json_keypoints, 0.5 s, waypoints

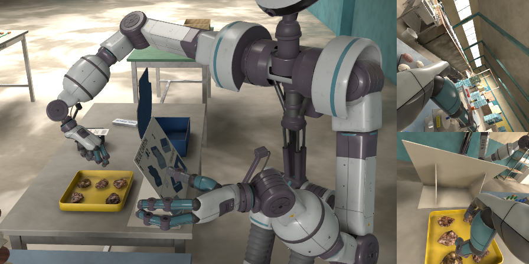R 289 -682 130, -23 -10 -97, -16 99 -6, 40, tips 22 17 145, 22 99 146, 9 54 93. L 633 91 452, 41 -91 11, -91 -40 8, 119, tips 21 13 152, 30 -130 154, 6 -130 154. Base. Camera 1192 737 942, -67 -64 -39, -69 73 -1
{"right": {"points": [315.9, -670.1, 245.9, 293.3, -711.0, 131.4, 283.8, -652.1, 127.9], "thumb": [21.9, 16.5, 145.2], "index": [22.0, 99.0, 146.3], "middle": [8.6, 54.4, 92.7]}, "left": {"points": [583.7, 199.4, 439.2, 569.5, 62.8, 457.9, 696.2, 118.7, 446.4], "thumb": [21.4, 13.5, 151.9], "index": [29.9, -129.6, 153.6], "middle": [5.8, -130.1, 154.5]}, "base": [0.0, 0.0, 0.000]}

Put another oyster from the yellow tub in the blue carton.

{"right": {"points": [280.4, -679.5, 201.2, 278.1, -720.2, 83.8, 267.4, -655.9, 79.8], "thumb": [21.7, 12.3, 153.5], "index": [21.8, 103.6, 154.5], "middle": [8.6, 54.7, 92.6]}, "left": {"points": [584.1, 199.1, 438.9, 569.9, 62.4, 457.6, 696.6, 118.3, 446.1], "thumb": [21.3, 13.5, 151.9]}, "base": [0.0, 0.1, 0.000]}
